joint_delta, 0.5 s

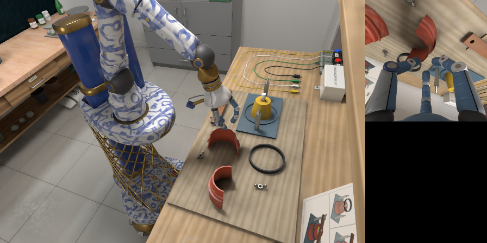R joints -8 9 10 122 -4 32 -87, 473 130 975, 29 8 -95, -32 95 -2, 29, tips 0 -23 146, 19 11 146, -19 11 147. Torso joints 507. Base. Camera 814 -357 1572, -54 46 -70, 73 68 -12

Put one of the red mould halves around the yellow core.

R501509500514495473497496t500503500i498499499m503498499 B500500500
